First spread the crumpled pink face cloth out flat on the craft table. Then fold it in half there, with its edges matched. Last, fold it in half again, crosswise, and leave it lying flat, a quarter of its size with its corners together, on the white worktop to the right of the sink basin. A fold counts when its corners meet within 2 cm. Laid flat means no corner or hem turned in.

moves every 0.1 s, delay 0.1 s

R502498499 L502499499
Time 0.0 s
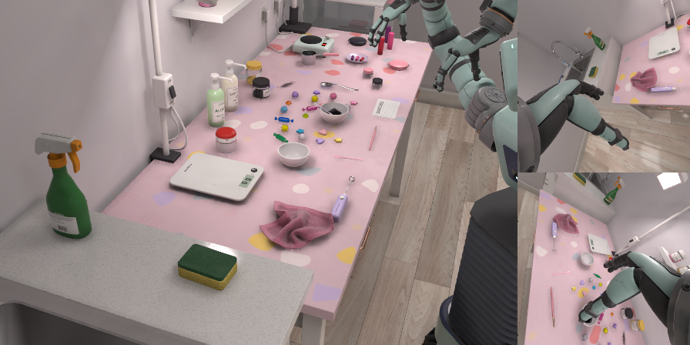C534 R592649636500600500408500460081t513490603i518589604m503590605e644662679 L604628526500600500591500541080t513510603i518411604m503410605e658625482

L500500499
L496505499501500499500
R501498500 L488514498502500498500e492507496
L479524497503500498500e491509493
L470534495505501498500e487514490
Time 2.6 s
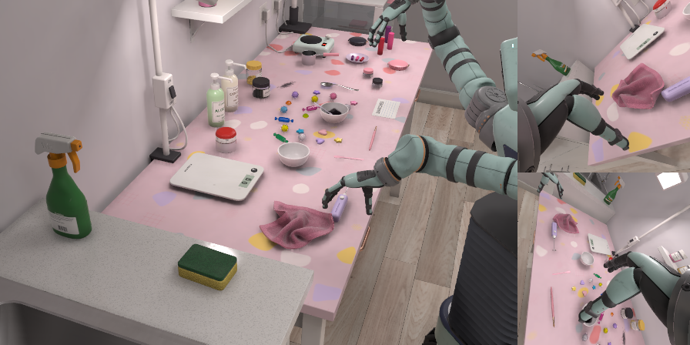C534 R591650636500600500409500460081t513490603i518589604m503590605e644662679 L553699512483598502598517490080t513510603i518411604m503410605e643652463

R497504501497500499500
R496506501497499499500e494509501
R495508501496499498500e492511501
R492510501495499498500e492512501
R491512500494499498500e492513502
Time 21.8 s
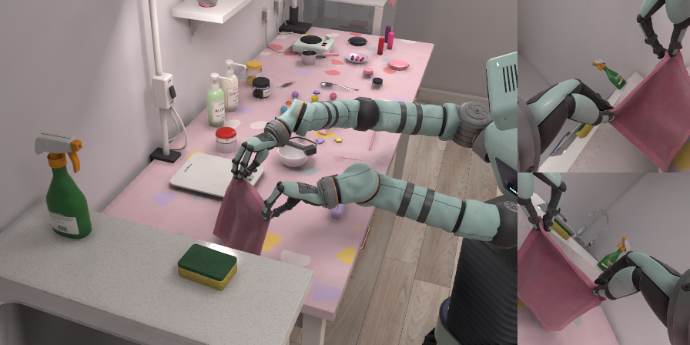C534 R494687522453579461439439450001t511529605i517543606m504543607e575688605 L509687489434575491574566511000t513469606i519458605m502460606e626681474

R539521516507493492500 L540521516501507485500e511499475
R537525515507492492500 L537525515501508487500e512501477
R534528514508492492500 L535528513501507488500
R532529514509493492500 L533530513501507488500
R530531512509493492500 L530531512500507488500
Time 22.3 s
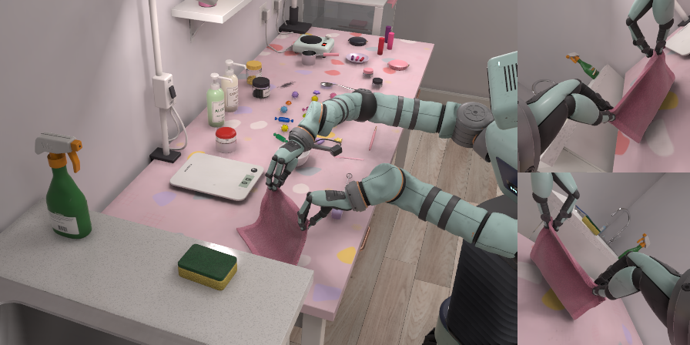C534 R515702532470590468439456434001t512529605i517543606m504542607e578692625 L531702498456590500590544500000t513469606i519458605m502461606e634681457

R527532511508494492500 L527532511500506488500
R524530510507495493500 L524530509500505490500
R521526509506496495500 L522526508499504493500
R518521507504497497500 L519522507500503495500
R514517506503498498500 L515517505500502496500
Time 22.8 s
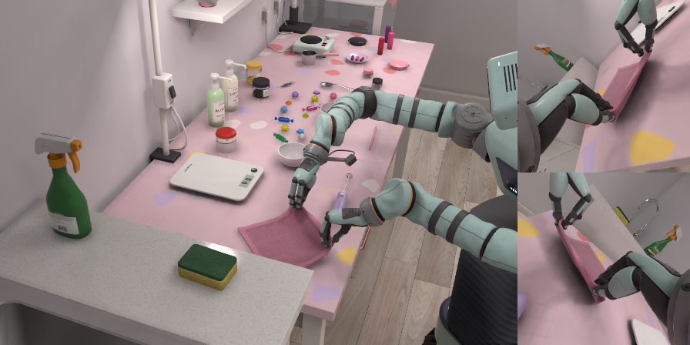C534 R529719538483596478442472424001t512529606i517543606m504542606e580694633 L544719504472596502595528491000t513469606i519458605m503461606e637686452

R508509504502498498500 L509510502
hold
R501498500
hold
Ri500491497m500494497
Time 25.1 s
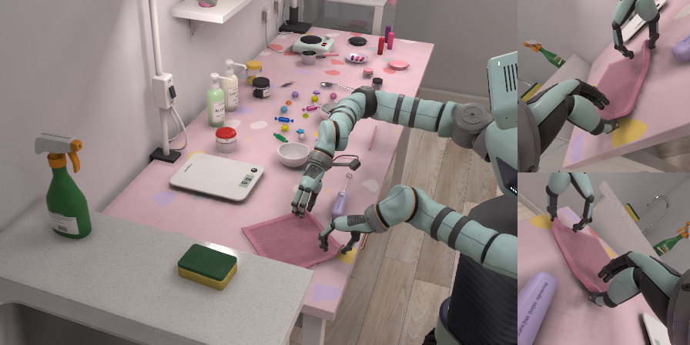C534 R531723539485597479443475422030t513518604i518560605m503561605e581695634 L547723505475597503596525490031t513482604i518439605m504439605e637687452

hold
R504487502 L514499498499499492500e501492500
R507477505500501500500e501488502 L526499495499498486500e504484499
R507474511502504498500 L525489493499494488500e505482499
R505475514504507496500 L519479492499490492500
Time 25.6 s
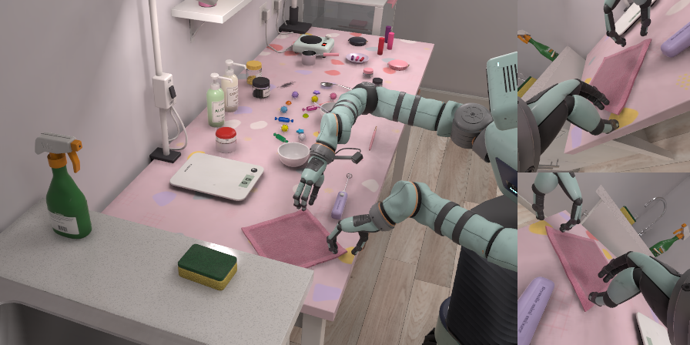C534 R533716542486597481441476423030t513518604i518560605m503561605e582690636 L555721503489599501599511494031t513482604i518439605m504439605e639680451

R503480515507511494500 L509475492500488494500
R501485514508514493500 L501472493500488496500
R501488512508513493500 L499473494500490498500
R502489509506510494500 L499478496500492499500
R502492505504506497500 L500487498
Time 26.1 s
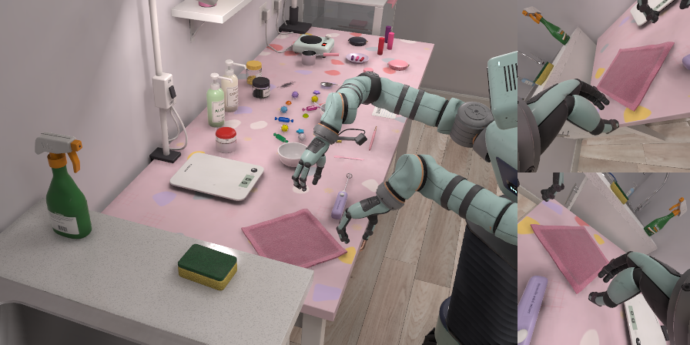C534 R534708549495600495423493436030t513518604i518560605m503561605e582683634 L557709500496600500599505514031t513482604i518439605m504439605e639671455

L501494499
hold
hold
R502508492496498498500t500499500i500501500m500501500 L496509510504499501500i500499500
R503518485493497496500 L491519520507498502500
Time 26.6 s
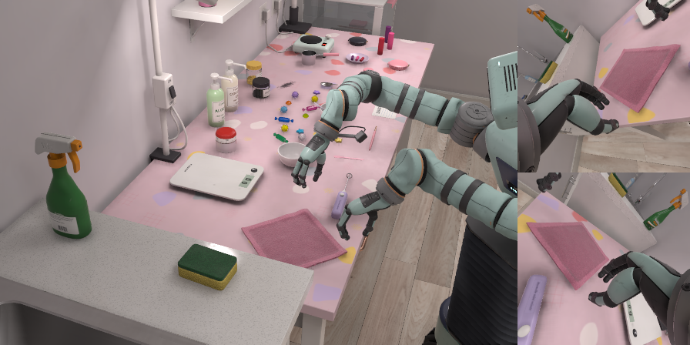C534 R534708549497600496422495437030t513518604i518560605m503561605e582682633 L556708500495600500599505515031t513482604i518439605m504439605e639670455

R502524486493498496500 L490524520507498503500
R502524488494498496500i500501500 L493524517506498503500
R503521491496498497500 L496522512505499502500
R502518494498499499500 L498519507504500501500
R502516497 L500516504
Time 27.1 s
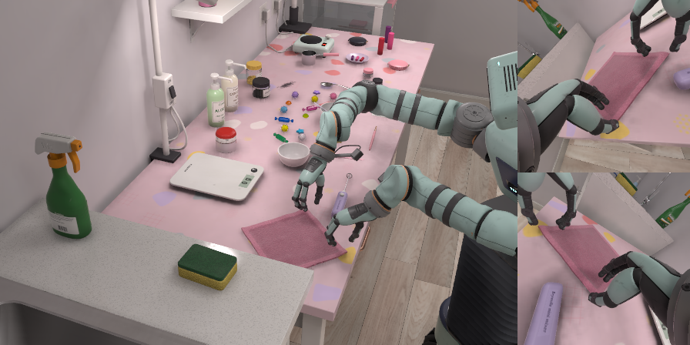C534 R535722543504599486424494435032t512517604i518562605m503562605e580689632 L551722510492599511598506519031t513483604i518438605m504439605e634678458

R502512499499500500500 L501512501
R502506500 L502506499
hold
Lm500499501
Lt500501500
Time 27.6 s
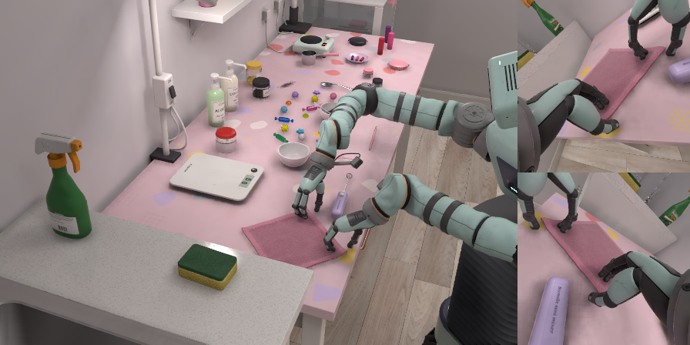C534 R535726542504599485425493435033t513517604i518562605m503562605e580692632 L551726511491599512598506518031t513483604i518438605m504439605e633682458

Rt500502500i500498500m500497500 Lt500498500i500503500m500502501
Rt500505500i500496500m500495500 L500501499t500496500i500505500m500504500
R501501499i500496500 Li500505500m500505500
Rt500504500i500496500m500496500 L501502500t500496500i500505500m500505500
R501501500t500504500i500496500m500496500 Lt500496500i500505500m500504500
Ri500496500 Li500505500m500504501
Rt500504500i500496500m500496501 Lt500496500i500506500
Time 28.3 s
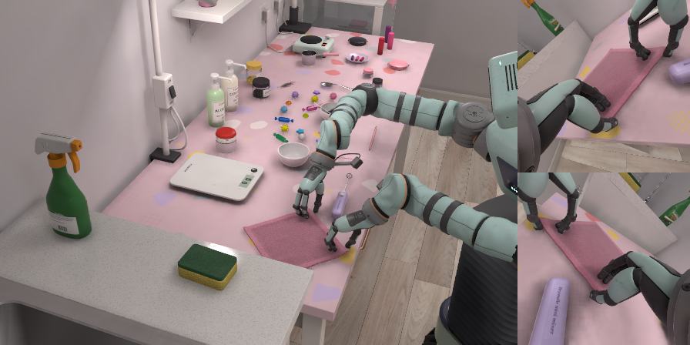C534 R535726542504599485425493435022t513522604i518556605m503557604e580692632 L551726511491599512598507518021t513478604i518445606m504444604e633682458

Rt500504500i500495500 Lt500496500i500506500m500504501
Rt500504500i500495500m500496501 Lt500496500i500506499m500499500
Rt500504500i500495500m500496500 Lt500496500i500507499
Rt500504500i500495500m500498500 L502501499t500496500i500506500
Rt500504500i500494500m500502501 Lt500496500i499506500
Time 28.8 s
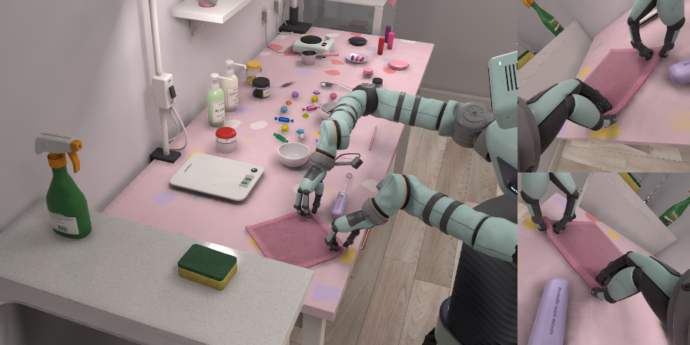C534 R535726542504599484425493435011t513527604i518550605m504551605e580692632 L551726511491599512598507518011t513473604i518452606m504447604e633682458

Rt500504500i500494500 L501501499t500496500i499507498m499498501
Rt500504500i500493499 Lt500495500i500508497
Rt500505500i500492498 Lt500495500i500504499
Rt500505500 Lt500494499i500502499
Rt500506500i499497499 Lt500492499m500498501
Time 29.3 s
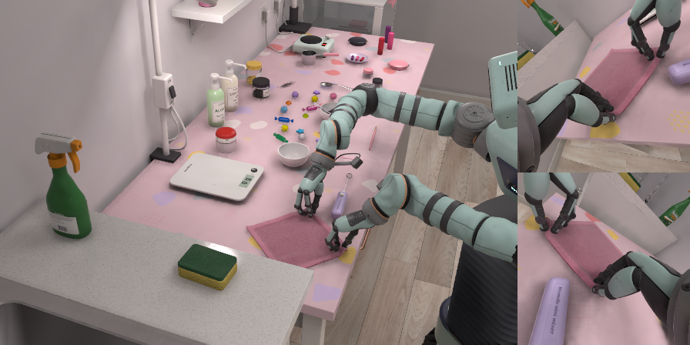C534 R535726542504599484425493435004t513531605i519545606m504551604e580692632 L551726511491599513598507518006t513470605i519456606m503446604e633682458

Rt500505499i499496499m500501501 Li499502499
Rt500509497i498491497m500498500 Lt500495498i499506498m500499501
R500500500t501514494i498487495m500496499 L500500498t501489496i499510496m500502500
R499495499t501517493i498486494m500495499 L500495498t501484494i498513495m500504500
R499488499 L499488498t502482493i498512495m500503499
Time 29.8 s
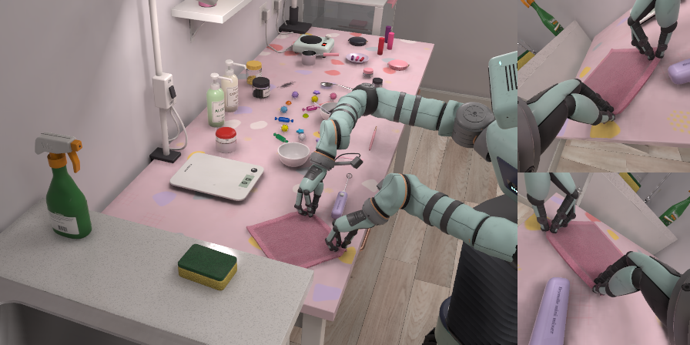C534 R535726542504599484425493435002t513533605i518544606m504550604e580692632 L551726511491599513598506518003t512468605i518458605m504447604e633682458

R499483499 L499483498
R500484499 L501484499t506487495
R501491500 L502491499
hold
L500499500
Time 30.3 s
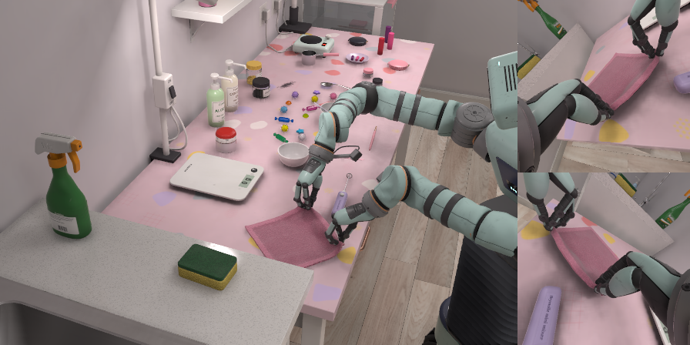C534 R534720542504599485425493435000t510534605i515545606m504548604e580690631 L550720510491599512598506518000t509462603i517464603m504448604e634679459

hold
hold
hold
R494484494 L493484496
R485470489 L483470493
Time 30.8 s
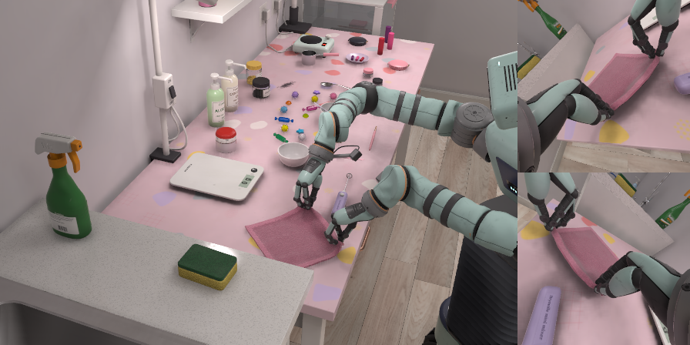C534 R533718541504599485425493435000t510534605i515545606m504548604e579689629 L548718509491599512598506519000t509462603i517464603m504448604e633678460

R479471488 L478471490
R476478488 L476478488
R476485488 L477485488
R480490489 L480491489
R489495494 L489496494
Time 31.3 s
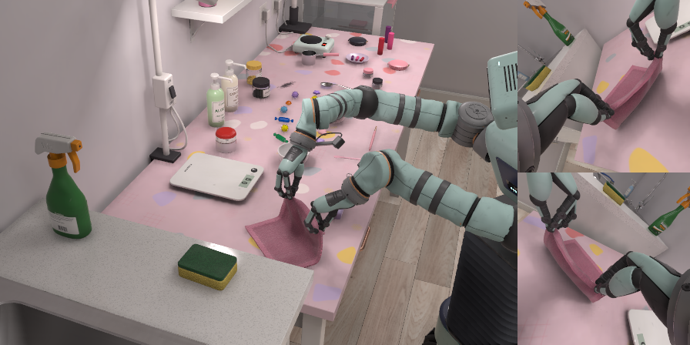C534 R521708535505599485425494435000t510534605i515545606m504548604e576686617 L536707504492599513598505518000t509462603i517464603m504448604e630677468

R498497498
hold
hold
L502499499
hold
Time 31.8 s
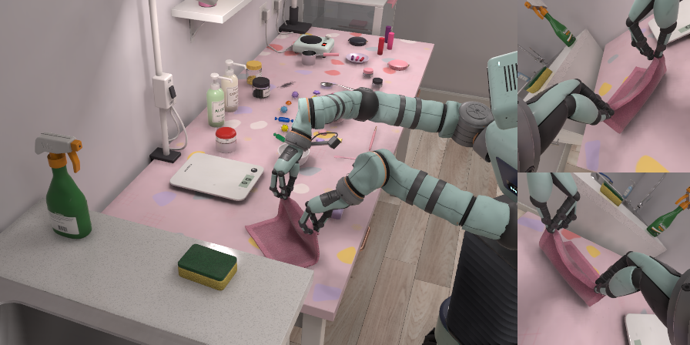C534 R519707534504599485425493435000t510534605i515545606m504548604e576686614 L534707503491599512598506518000t509462603i517464603m504448604e628677470

R501499500
L503499499
hold
hold
hold
R489507494 L489507494500500508500e498508500
